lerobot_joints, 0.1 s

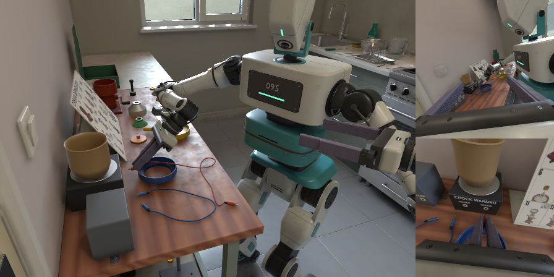R joints 55 50 -65 128 -155 100 86, 510 -266 52, 65 -28 -71, -40 -92 0, 10. L joints 10 49 34 113 -41 90 -45, 332 255 319, 12 -99 -7, -99 -12 -9, 128. Torso joints 299. Base. Camera 911 507 616, -61 -64 -48, -73 68 1
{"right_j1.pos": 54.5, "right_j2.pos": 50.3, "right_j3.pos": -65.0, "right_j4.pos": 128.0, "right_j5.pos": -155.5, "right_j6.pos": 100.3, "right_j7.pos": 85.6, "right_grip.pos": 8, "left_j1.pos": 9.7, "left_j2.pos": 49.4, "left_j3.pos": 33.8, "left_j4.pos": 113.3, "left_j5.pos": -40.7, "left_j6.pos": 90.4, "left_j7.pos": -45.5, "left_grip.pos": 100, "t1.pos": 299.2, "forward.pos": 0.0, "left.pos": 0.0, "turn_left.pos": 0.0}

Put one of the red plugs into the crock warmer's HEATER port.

{"right_j1.pos": 54.8, "right_j2.pos": 50.2, "right_j3.pos": -64.8, "right_j4.pos": 126.7, "right_j5.pos": -155.3, "right_j6.pos": 99.3, "right_j7.pos": 84.9, "right_grip.pos": 0, "left_j1.pos": 9.7, "left_j2.pos": 49.4, "left_j3.pos": 33.7, "left_j4.pos": 113.3, "left_j5.pos": -40.7, "left_j6.pos": 90.4, "left_j7.pos": -45.5, "left_grip.pos": 100, "t1.pos": 299.2, "forward.pos": -0.2, "left.pos": 0.0, "turn_left.pos": 0.0}
